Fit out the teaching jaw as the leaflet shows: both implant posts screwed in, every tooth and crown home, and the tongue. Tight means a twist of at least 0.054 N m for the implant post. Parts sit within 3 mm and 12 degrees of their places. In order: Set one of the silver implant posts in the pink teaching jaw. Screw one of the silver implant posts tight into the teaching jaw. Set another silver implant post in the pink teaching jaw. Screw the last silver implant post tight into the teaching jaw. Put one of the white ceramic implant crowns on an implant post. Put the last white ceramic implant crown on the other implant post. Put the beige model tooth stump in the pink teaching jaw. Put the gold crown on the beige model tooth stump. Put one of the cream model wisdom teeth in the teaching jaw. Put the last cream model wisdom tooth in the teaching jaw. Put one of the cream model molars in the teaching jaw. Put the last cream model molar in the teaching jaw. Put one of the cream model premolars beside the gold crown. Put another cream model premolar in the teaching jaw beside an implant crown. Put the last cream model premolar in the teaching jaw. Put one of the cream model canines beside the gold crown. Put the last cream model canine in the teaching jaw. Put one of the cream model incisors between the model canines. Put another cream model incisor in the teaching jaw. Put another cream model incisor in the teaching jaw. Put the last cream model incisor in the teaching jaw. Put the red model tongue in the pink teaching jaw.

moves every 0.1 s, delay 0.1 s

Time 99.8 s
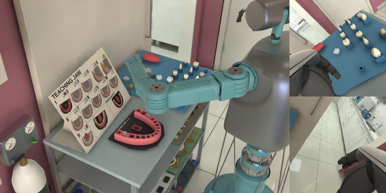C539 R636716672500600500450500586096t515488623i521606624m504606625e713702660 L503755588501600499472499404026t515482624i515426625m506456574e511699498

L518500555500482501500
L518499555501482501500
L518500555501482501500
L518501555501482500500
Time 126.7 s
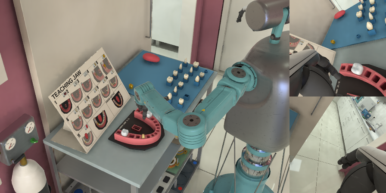C539 R636716672500600500450500586096t515488623i521606624m504606625e712702660 L498755542501600499527499404024t515480624i515426626m506457574e537700456

L494500554501489501500
L492500554501489500500
L490500553500489500500e467491548
L489500553500489501500e471489552
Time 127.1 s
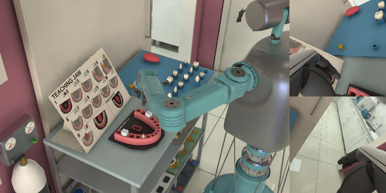C539 R636716672500600500450500586096t515488623i521606624m504606625e712702660 L496755565501600500542499409023t515480624i515426626m506457574e522696473

L487499552500490501500e476489553
L486500552500490501500
L484500551500490501500
L484501551501490501500
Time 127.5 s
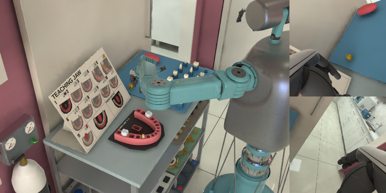C539 R636716672500600500450500586096t515488623i521606624m504606625e713702660 L492755587501600499554499416023t515480624i515426626m506457574e512692496

L484503551501490500500
L485507549500491500500e498502557
L486519542500492501500e502505550
L489530532500494501500
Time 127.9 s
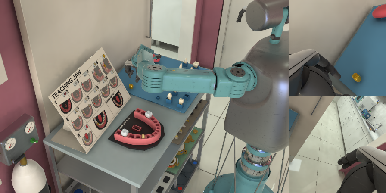C539 R636716672500600500450500587096t515488623i521606624m504606625e712702660 L486757609501600500565499424023t515480624i515426626m506457574e509692520

L493533518500496501500
L496527507
L498516500
L499506499
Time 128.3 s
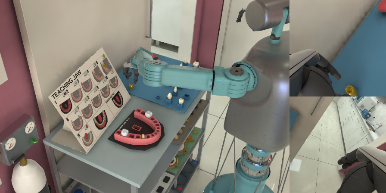C539 R636716672500600500450500586096t515488623i521606624m504606625e713702660 L484769619500600499570499428023t515480624i515426626m506457574e511698532

hold
hold
L499506499500499500500t500496500i500506500
L499513499
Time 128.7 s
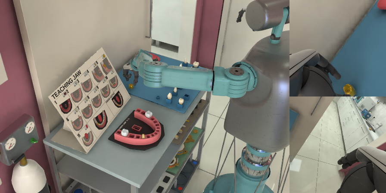C539 R636716672500600500450500586096t515488623i521606624m504606625e713702660 L483770619500600500570500428023t515480624i515426626m506457574e511699532

L500516500t500496500i500506500
L500515500501500500500t500496500i500506500
L500510500t500496500i500506500
L500506500t499496500i500506500
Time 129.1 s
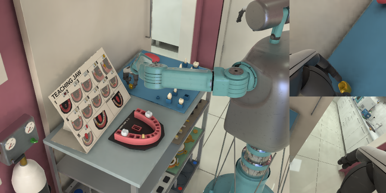C539 R636716672500600500450500586096t515488623i521606624m504606625e713702660 L483776618500600500570500429015t516475624i515433626m506457574e512702533

Lt499496500i500506500
Lt499500500i500502500
Lt501497499i501505498m500500499
Lt501494498i501507497m500500497
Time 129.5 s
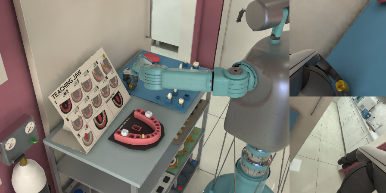C539 R636716672500600500450500586096t515488623i521606624m504606625e713702660 L483777618500600500570500429011t515473625i515437626m506457574e512703533

Lt501492498i501507498
Lm500500497
L499498500t501493499m500500497
L499487500m500500497
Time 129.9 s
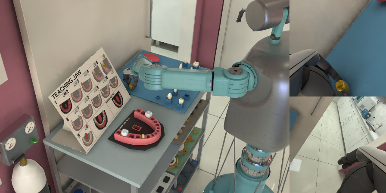C539 R636716672500600500450500586096t515488623i521606624m504606625e713702660 L483778618500600500570500429010t515472624i515439625m506456571e512703533

L500474498
L504462491500501500500m500500497e496477483
L508458480500504500500
L513465466500507500500
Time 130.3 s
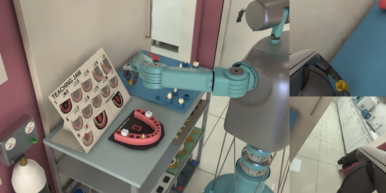C539 R636716672500600500450500586096t515488623i521606624m504606625e713702660 L484768617500600501570501429010t515472624i516439626m506456568e511698530

L516478454499509499500
L518490448499510499500
L518497445499510499500
L516501444500511499500
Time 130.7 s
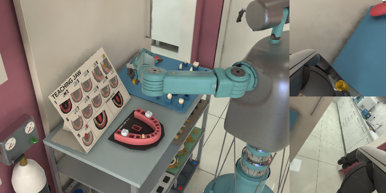C539 R636716672500600500450500586096t515488623i521606624m504606625e713702660 L489757600500600501561501421010t515472624i516439626m506456566e510693509

L513501443500512499500
L511501443499513500500
L510501443499513500500
L508501442500513499500
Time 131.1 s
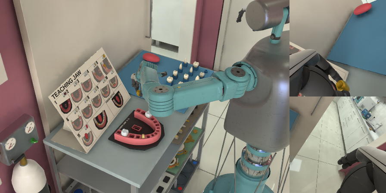C539 R636716672500600500450500586096t515488623i521606624m504606625e713702660 L494757576499600501547501412010t515472624i516439626m506456566e516695483

L507501442500513499500
L506501442499513500500e539510457
L506500443499513500500e540513463
L506500442500513499500e539515469
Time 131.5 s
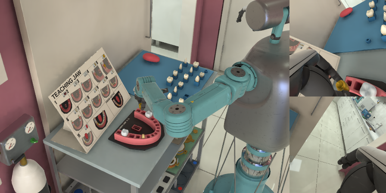C539 R636716672500600500450500586096t515488623i521606624m504606625e713702660 L497758552499600500530501405010t515472624i516439626m506456566e530698463

L505500443500513499500
L505502450500511499500
L503502458499509500500
L503504467499508500500
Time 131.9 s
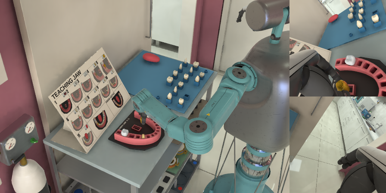C539 R636716672500600500450500586096t515488623i521606624m504606625e713702660 L499757529500600501513501401010t515472624i516439626m506456566e545703451

L502505476499506499500
L501504487
hold
L500501499500500500500
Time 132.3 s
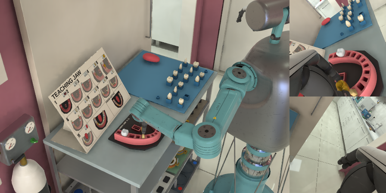C539 R636716672500600500450500586096t515488623i521606624m504606625e713702660 L499759519500600500505500400010t515472624i516439626m507456566e551704448

hold
hold
L498501502499500500500
L497504503498499501500
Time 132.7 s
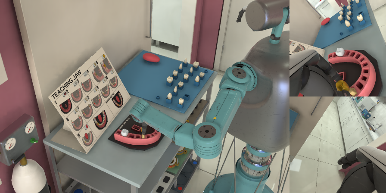C539 R636716672500600500450500586096t515488623i521606624m504606625e713702660 L500759518500600500505500400010t515472624i516439626m506456566e551704448

L498510502
L500516500
L500517500
L500514500
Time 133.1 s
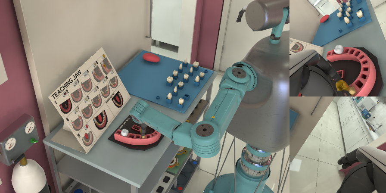C539 R636716672500600500450500586096t515488623i521606624m504606625e712702660 L499763519499600499506499400010t515472624i516439626m506456566e549704449

L500510500e500505501
L500507500e499503501
Le499502501
hold
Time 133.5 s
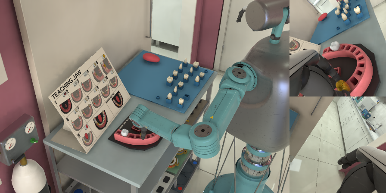C539 R636716672500600500450500586096t515488623i521606624m504606625e713702660 L499768519499600499506499400010t516472624i516439626m507456566e549705449

L500501500
hold
Lt500495499i500504499m500500499
Lt500498500i500501500
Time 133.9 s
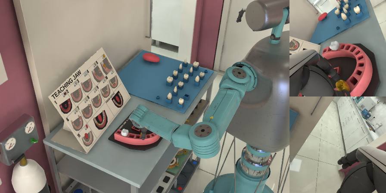C539 R636716672500600500450500586096t515488623i521606624m504606625e712702660 L499768519499600499506499400010t516472624i516439626m506456566e549705449

L499502500t500501500i500499500m500500501
Lt500501500i500499500m500500501
Lt500502500i500498500
L500499500t500503500i500497500
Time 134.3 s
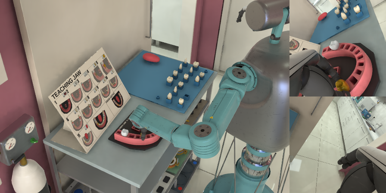C539 R636716672500600500450500586096t515488623i521606624m504606625e712702660 L499769519499600499506499400012t516474625i515438626m507456567e549705449

L500496500t500506500i500493500m500500501
L500486500t500509500i500489500m500501503
L501475502t500505500m500500505
L504471511500498500500m500500505
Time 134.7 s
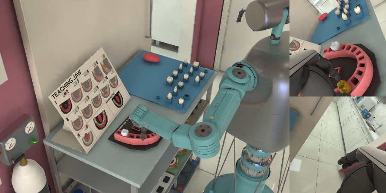C539 R636716672500600500450500586096t515488623i521606624m504606625e712702660 L499766519499600499506499400021t516479625i516431626m507456568e549705449

L508473522500494500500m500500504
L511483534501491500500
L513493542501489500500e485495507
L515498548501487500500m500500501e477495512
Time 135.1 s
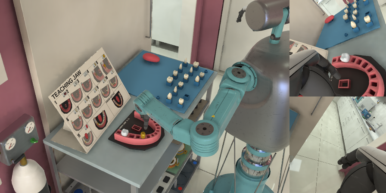C539 R636716672500600500450500586096t515488623i521606624m504606625e712702660 L502756527499600499513499401025t516482625i515425626m507457573e548702449

L516499552501486500500e470493518
L518500554501485500500e466492525
L519501554501485499500
L520500554501485499500
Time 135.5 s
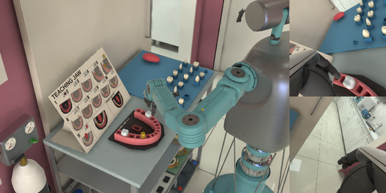C539 R636716672500600500450500587096t515488623i521606624m504606625e712702660 L509755548499600499532499405025t516482625i515425626m507457574e536700457

L521500554501485500500
L522500553501484500500e457486561
L524499552501484500500e462485570
L525499551500484501500
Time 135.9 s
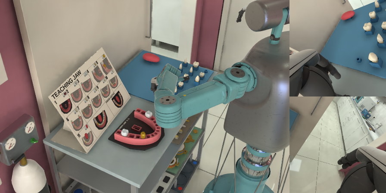C539 R636716672500600500450500586096t515488623i521606624m504606625e712702660 L518756571500600499552499414025t516482625i515425626m507457574e518696479

L528501550500485500500
L530500550501485500500
L531500549501485500500e497497583
L531500548501485500500e508498583
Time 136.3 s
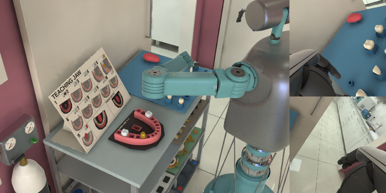C539 R636716672500600500450500587096t515488623i521606624m504606625e712702660 L530755592500600499569500428025t516482625i515425626m507457574e509692513

L531502548500485500500e515502577
L530509545500486500500e521509570
L526517539500488500500e523514557
L517523526501493500500e517518535
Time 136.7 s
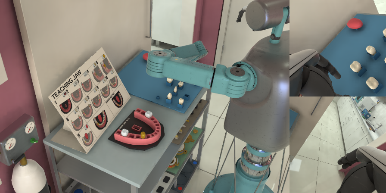C539 R636716672500600500450500587096t515488623i521606624m504606625e712702660 L543757611500600499583500445025t516482625i515425626m507457574e516693545

L509523513501497500500e510514518
L503516503e504510506
Le501504501
hold
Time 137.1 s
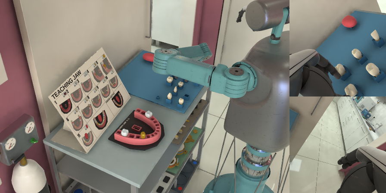C539 R636716672500600500450500586096t515488623i521606624m504606625e712702660 L548765619500600500587500451025t516482625i515425626m507457574e521699555

hold
L500507500500499500500t500494500i500506500
L501513500
L501516500i500506500
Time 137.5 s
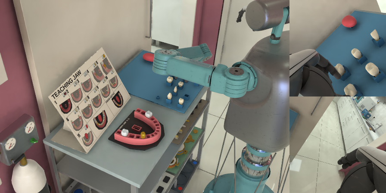C539 R636716672500600500450500586096t515488623i521606624m504606625e713702660 L548767619500600500587500451024t516480625i515427626m507457574e521700555

L500514500t499495500i499506500
L500511500t500495500i500506500
L500505500t499495500i500507500
L500502500t500495500i501507500
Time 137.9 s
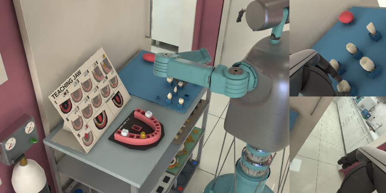C539 R636716672500600500450500586096t515488623i521606624m504606625e713702660 L549772619500600500588500452013t515474625i515435626m507457574e522704556

Lt500498499i500504499
Lt501494498i501507497m500500498
Lm500500497
Lt501491498i501508498m500500497
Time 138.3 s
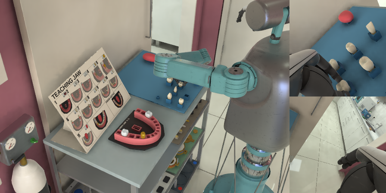C539 R636716672500600500450500586096t515488623i521606624m504606625e713702660 L549773619500600500588500452011t515473625i515437626m507457574e522704556

Lm500500497
L500494500
L500483500t500492499m500500497
L497469497501501500500e494480493
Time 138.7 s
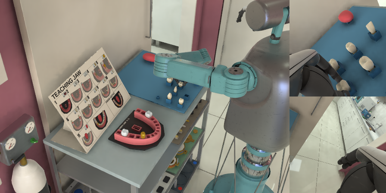C539 R636716672500600500450500586096t515488623i521606624m504606625e713702660 L549772619500600500587500452010t515472624i515437626m507456570e522704556

L493459491501504500500m500500497e489472484
L486462481500509499500e484473469
L477473470499514499500
L471484463500517500500t501492498m500499498
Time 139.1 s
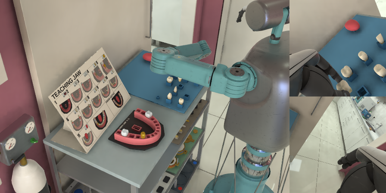C539 R636716672500600500450500586096t515488623i521606624m504606625e712702660 L546758615500600501584500446010t515472625i515437626m507456567e517694549

L469492460500518500500
L469497460500519500500e491497425
L469500460499519500500e499499426
L469500461500519500500e506501425
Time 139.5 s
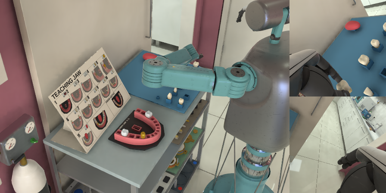C539 R636716672500600500450500586096t515488623i521606624m504606625e713702660 L533753599500600501567500426010t515472625i515437626m507455565e509691520

L469500460500519500500
L469500460500519500500
L469500460500519500500
L469501460499519500500
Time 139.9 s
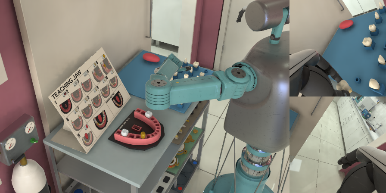C539 R636716672500600500450500586096t515488623i521606624m504606625e712702660 L519753582500600501545500410010t515472625i515437626m507455565e514693490

L469500461499519500500
L468500461500519500500
L469500460500519501500
L469500460500520501500
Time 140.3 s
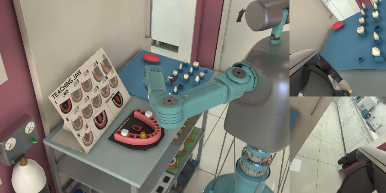C539 R636716672500600500450500586096t515488623i521606624m504606625e712702660 L506753566501600500519500402010t515472625i515437626m507455565e523696472

L470500461500520500500
L470501461499520500500
L470500461499519500500
L470500461500519500500
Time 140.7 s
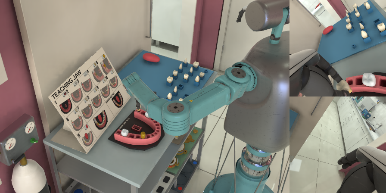C539 R636716672500600500450500586096t515488623i521606624m504606625e712702660 L492753549500600500491500400010t515472625i515437626m507455565e526697467

L470500461500519500500
L472501464499518501500
L476501470499515501500
L481502477499512500500
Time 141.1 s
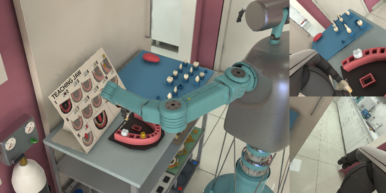C539 R636716672500600500450500586096t515488623i521606624m504606625e712702660 L479753533500600501466501406010t515472625i515437626m507455565e524697470

L486504483499510500500
L491504489499506501500e493497509
L496502495e497497504
L499500498499501500500e498497501
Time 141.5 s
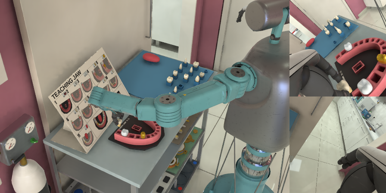C539 R636716672500600500450500586096t515488623i521606624m504606625e712702660 L473754526500600501453501412010t515472625i515437626m507455565e520696476

L500501500
hold
hold
L501503501499498501500
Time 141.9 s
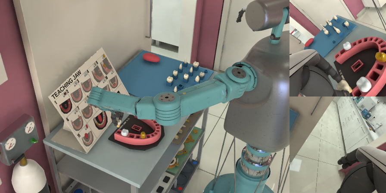C539 R636716672500600500450500586096t515488623i521606624m504606625e713702660 L473755526500600500452500412010t515472625i515437626m507455565e520695476

L501508503498498501500
L501514502
L500519501499499500500
L500520499
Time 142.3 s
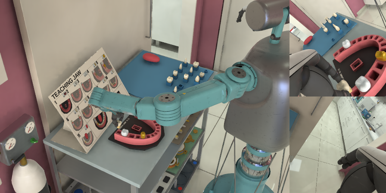C539 R636716672500600500450500586096t515488623i521606624m504606625e713702660 L473758526500600498453498412010t515472625i515437626m507455565e520696476

L500518500
L500515500
L500513500
L500509500
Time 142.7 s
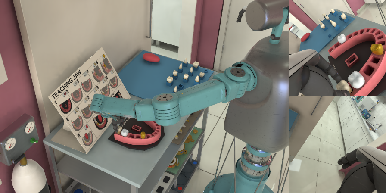C539 R636716672500600500450500586096t515488623i521606624m504606625e712702660 L473765526500600498454498411010t515472625i515437626m507455565e519697478

L500506500
L500503500
hold
hold
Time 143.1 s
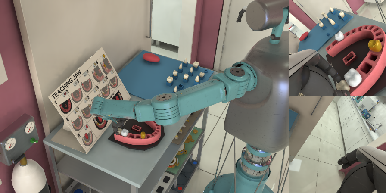C539 R636716672500600500450500586096t515488623i521606624m504606625e712702660 L473768526500600498454498411011t516472625i515437626m507455565e519697478

L499502500t500496499i500504499
Lt499500500i500500501
L500502500t500501500i500499500
Lt500502500i500498500
L500501500t500502500i500498499
L500497500t500502500i500497500
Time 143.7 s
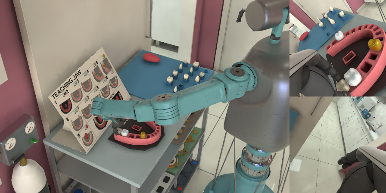C539 R636716672500600500450500586096t515488623i521606624m504606625e713702660 L473769526500600498454498411014t516474625i515435626m507455565e519697479

L500487500t500505500i500494500m500501503
L500477500501500500500t500503500i500495500m500501505
L500471500t500501499m499500504
L500470500501500499500m499499504
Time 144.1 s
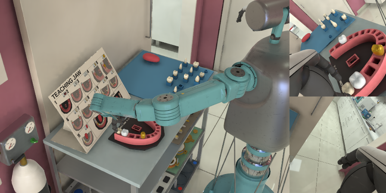C539 R636716672500600500450500586096t515488623i521606624m504606625e712702660 L473762526499600499454499411020t516478625i515430626m507456569e519697477

L500480500m500500502
Lm500500502
L500499500m500500502
Lm500500502
L500500500m500500502 B500499500
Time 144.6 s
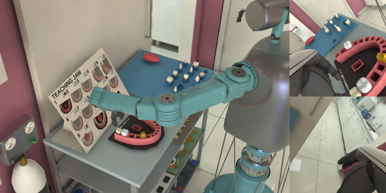C539 R636716672500600500450500586096t515488623i521606624m504606625e712702660 L473755526500600499454500411020t516477624i515429626m506456572e520696476

B500491500
Lm500500501 B500476501
B500460502
B500450503
